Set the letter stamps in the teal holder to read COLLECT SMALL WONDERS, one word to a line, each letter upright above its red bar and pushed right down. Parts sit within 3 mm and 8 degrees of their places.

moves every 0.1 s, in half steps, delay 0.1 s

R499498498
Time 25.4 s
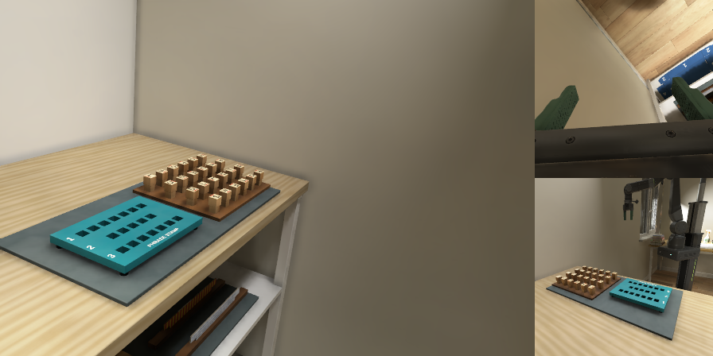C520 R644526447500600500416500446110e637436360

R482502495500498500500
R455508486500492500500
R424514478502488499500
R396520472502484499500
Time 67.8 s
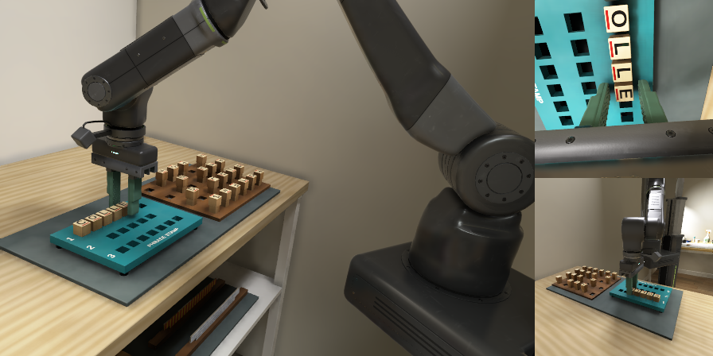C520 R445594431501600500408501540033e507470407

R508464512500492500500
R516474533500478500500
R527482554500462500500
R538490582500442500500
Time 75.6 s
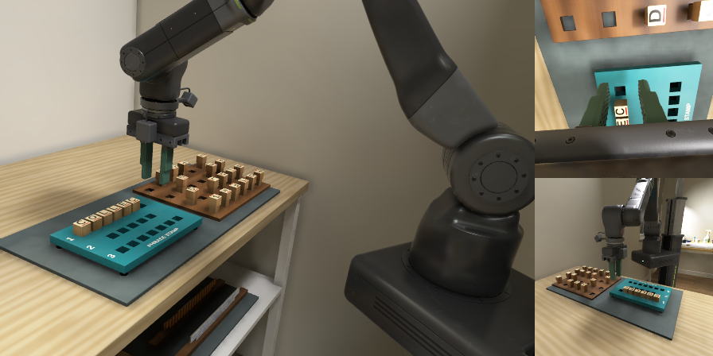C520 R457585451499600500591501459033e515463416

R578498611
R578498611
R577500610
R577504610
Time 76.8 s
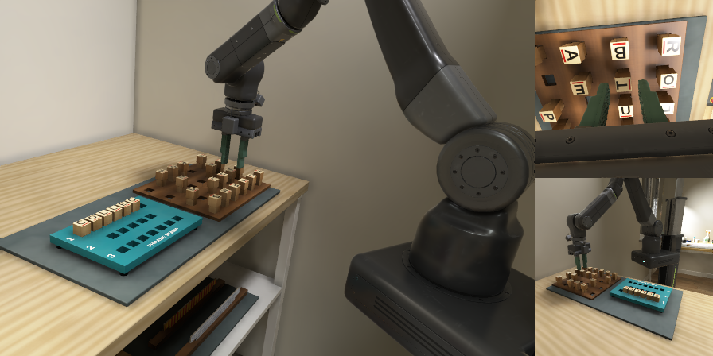C520 R489589498499600500591501459033e528465445

R502500499
hold
R502502499
hold
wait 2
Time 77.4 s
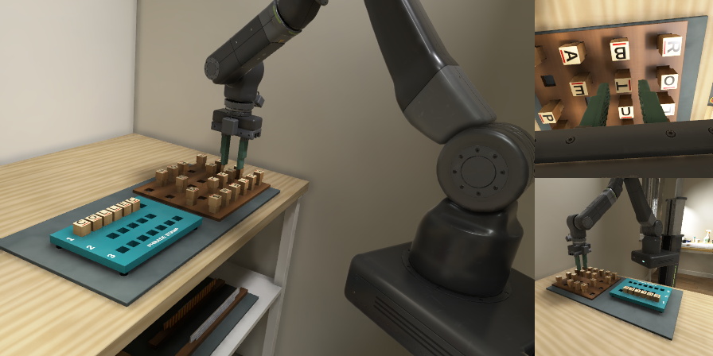C520 R489590498500600500591500459033e528465446

R502514499
R500530500
R500530500
R502518499500500500467
R502508496
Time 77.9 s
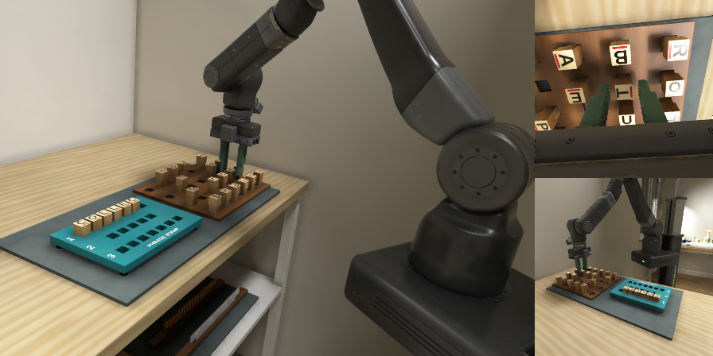C520 R489594498500600500591500459033e526468447

hold
R502498499
hold
hold
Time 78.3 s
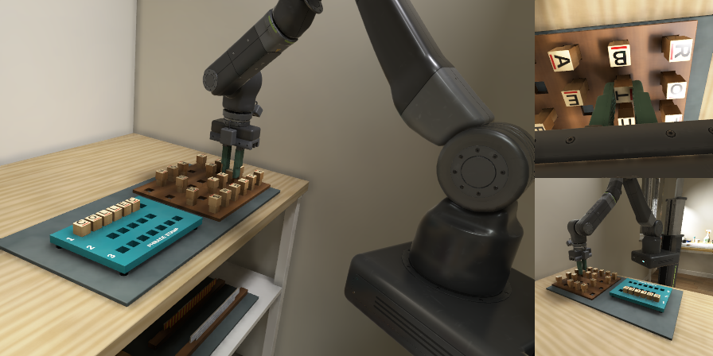C520 R489596498500600500591500459019e526468447

R502494499
R502476499
R502456499
R500440496
R494432490
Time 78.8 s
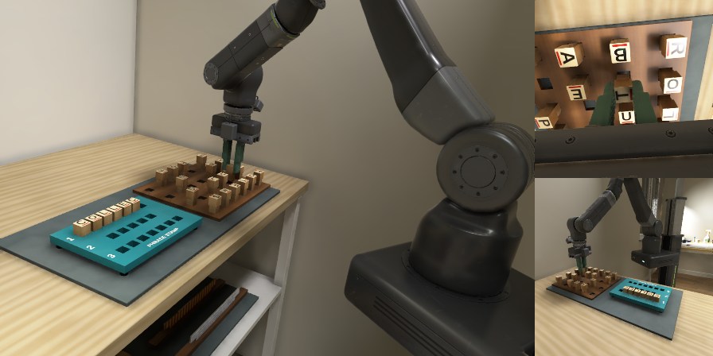C520 R489591498500600500591500459019e528466446

R482444471
R468464449
R450482425
R438494407
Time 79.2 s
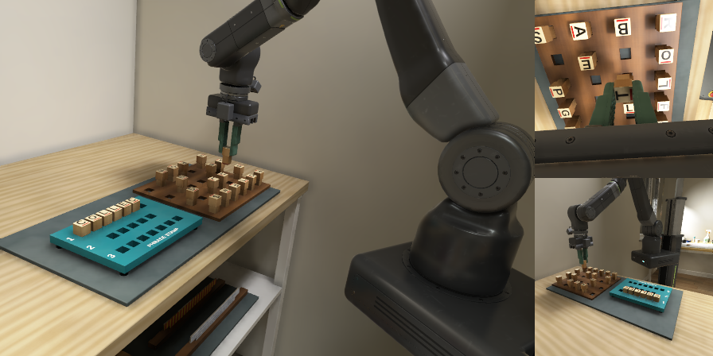C520 R485580492500600500591500459019e530460439

R433498398
R432500397
R433498398
R433500398
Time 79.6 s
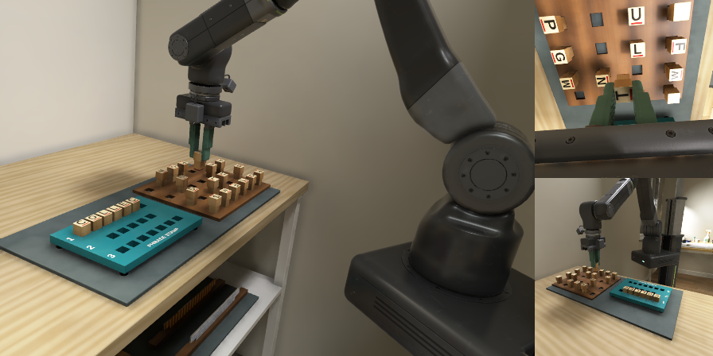C520 R470579471500600500591500459019e524459427

R433504398
R433508403
R447516420
R463520443
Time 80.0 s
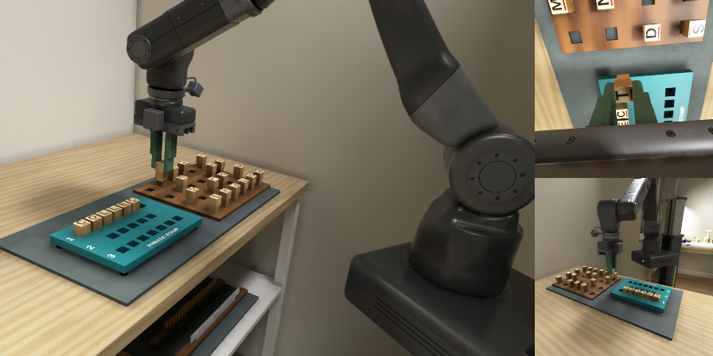C520 R455580450500600500591500459019e517461416

R483514470
hold
hold
R503498501
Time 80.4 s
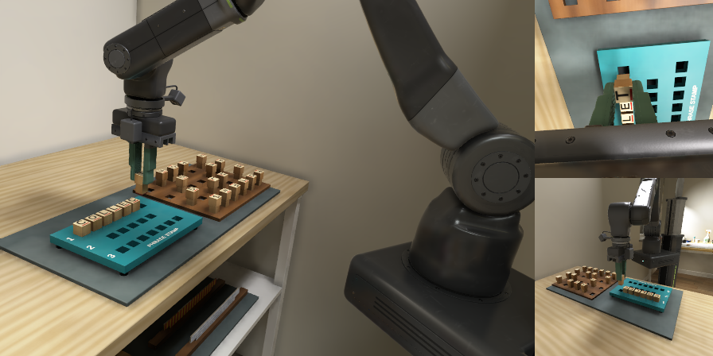C520 R450583442500600500591500459019e514464412

R502498499
hold
R503496501
hold
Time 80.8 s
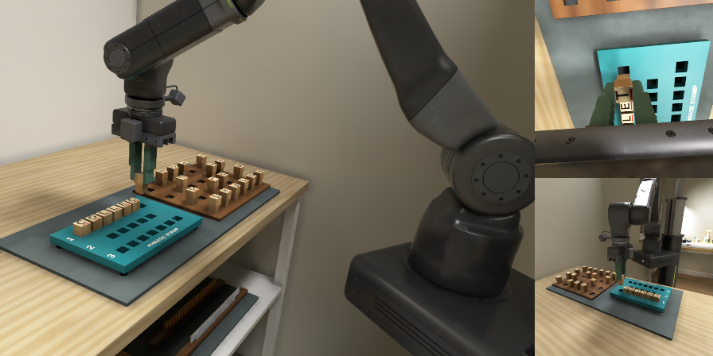C520 R450583442500600500591500459019e514464412

hold
hold
R502514499
R502528499
R503532498
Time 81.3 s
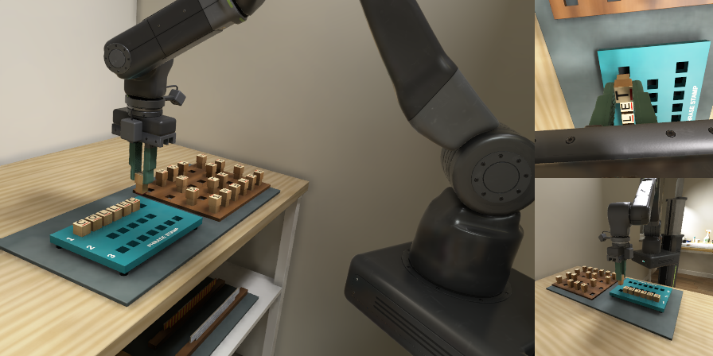C520 R450584442500600500591500459019e513464412

R503524498
R502520499
R502520499
R503520501
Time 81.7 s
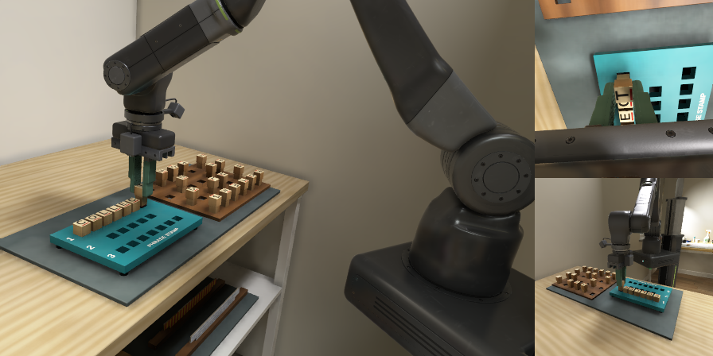C520 R450590442500600500591500459019e510467413

R502526499
R502528499
R502528499
R503522501
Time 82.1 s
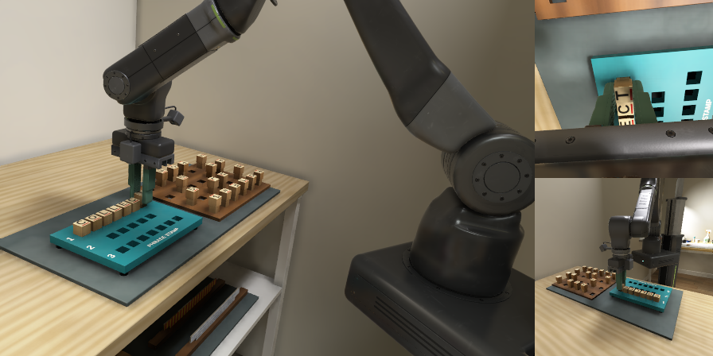C520 R450594442500600500591500459019e508469413

R503516501
hold
hold
R502506499500500500510
R502500499500500500514
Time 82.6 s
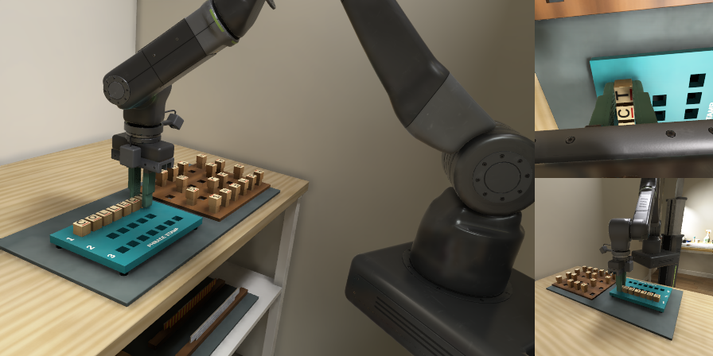C520 R450595442500600500591500459019e508470413

R502498499
hold
hold
R504494500
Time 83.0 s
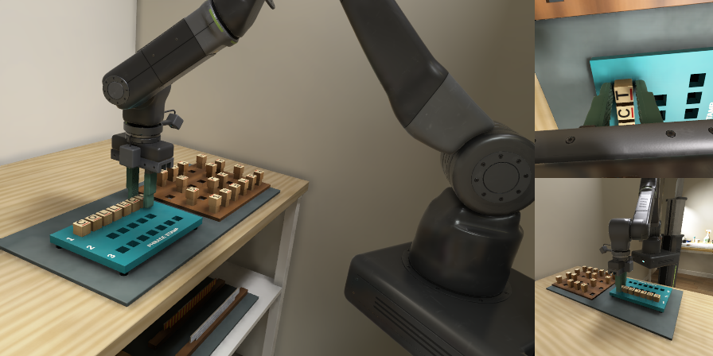C520 R450595442500600500591500459033e508470413

R504474500
R503454501
R506452501
R512462504
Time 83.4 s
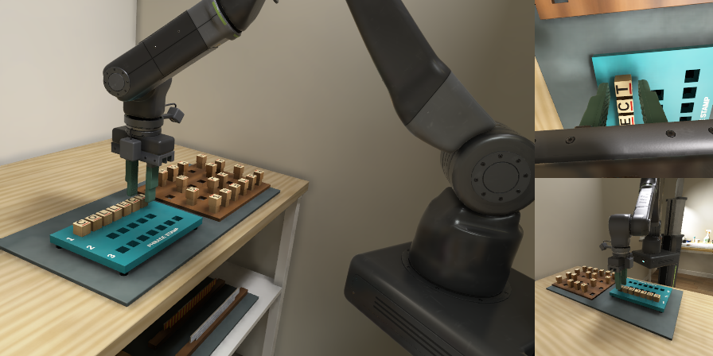C520 R450591442500600500591500459033e510467413

R530474509
R553484516
R578490526
R595496534
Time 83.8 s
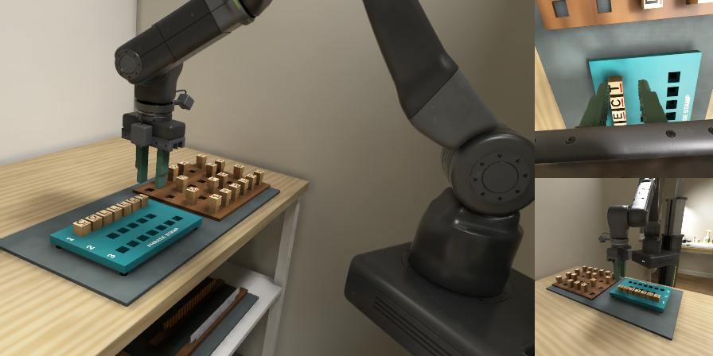C520 R454585443500600500591500459033e516462414

R604504536
R603510534
R584518527
R560522519
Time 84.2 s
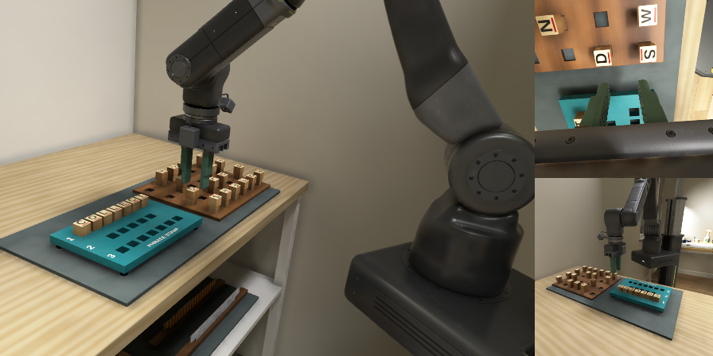C520 R477586451499600500591501459033e525455418

R533516510
hold
hold
hold
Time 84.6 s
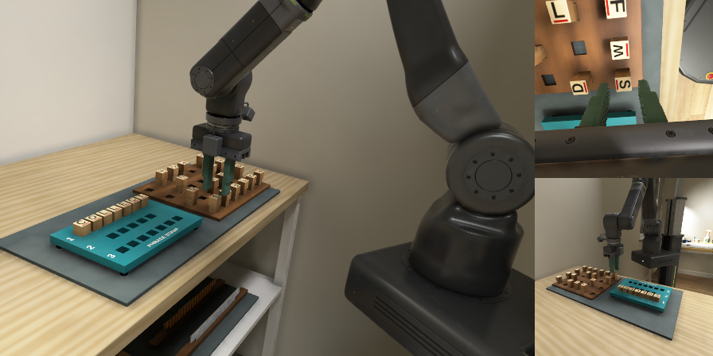C520 R485589454500600500591500459033e527455420

R502516499
R502532499
R502530499
R503518501500500500467
R503508501
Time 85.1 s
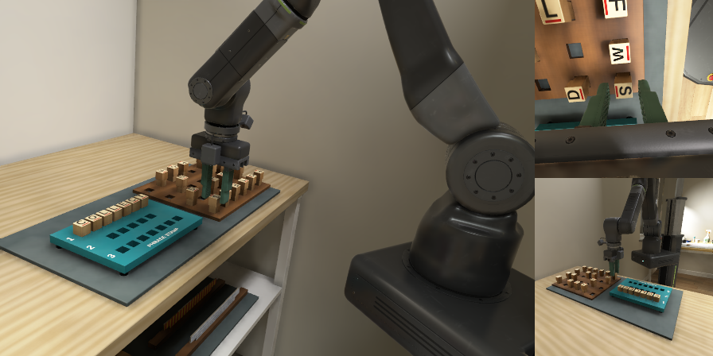C520 R484594454500600500591500459033e524458422

hold
hold
hold
hold
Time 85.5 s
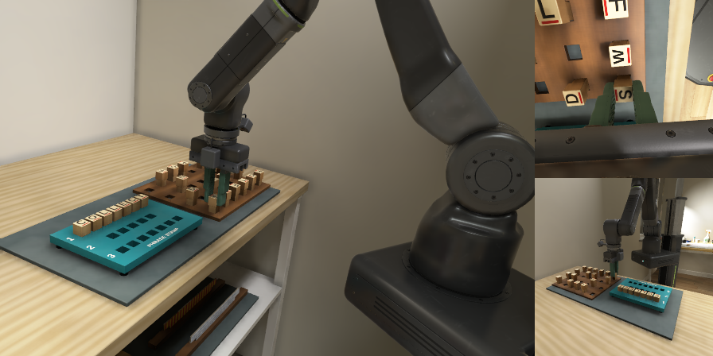C520 R484595454500600500591500459019e523458422

R502494499
R502478499
R502456499
R503438498500504500500
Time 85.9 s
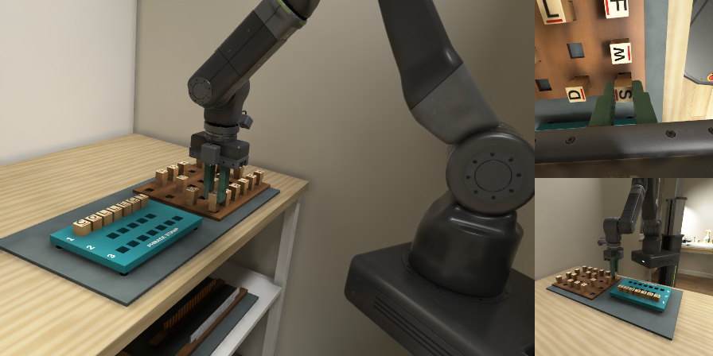C520 R484592454500600500591500459019e524457422

R500432496500510500500
R491444487500524500500
R483464477500544500500
R474482467500566500500
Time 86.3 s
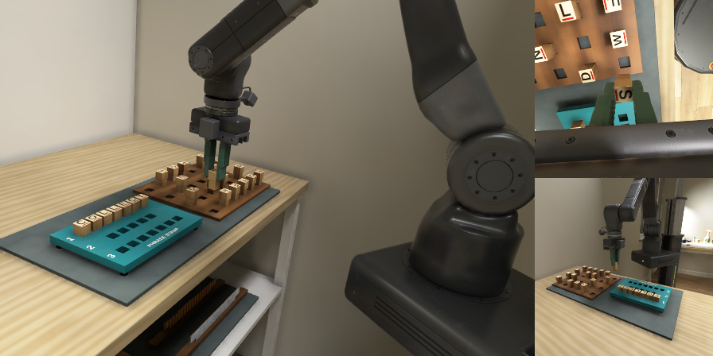C520 R483580452500600500585500447019e532451418

R467494459500582500500
R465500453500590500500
R465500453500592500500
R464498454498592501500
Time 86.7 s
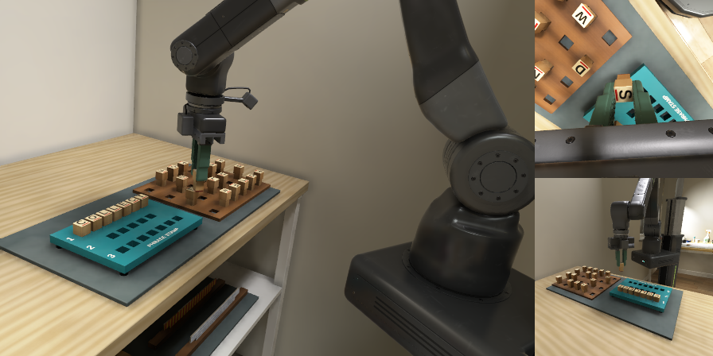C520 R475579443501600501539500408019e530451413

R465498456498592501500
R465498456500592500500
R464498454500592500500
R464498454501592502500
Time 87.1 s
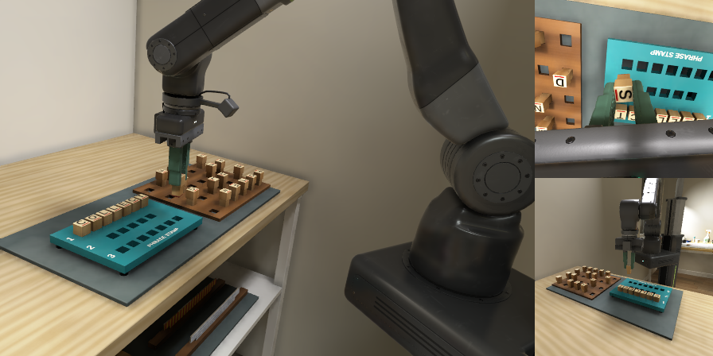C520 R467579433501600500472501404019e526453408

R467500455501594502500
R467500455498594501500
R464498454498592501500
R464498454500592500500
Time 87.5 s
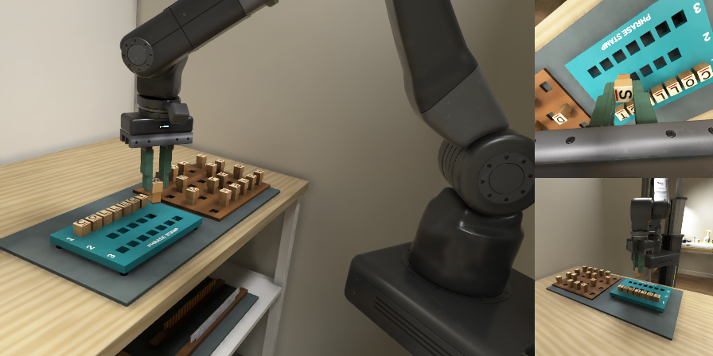C520 R459579424501600500417500444019e522455403

R465500456500592500500
R465502456501592502500
R465508456501588502500
R472516463498574501500
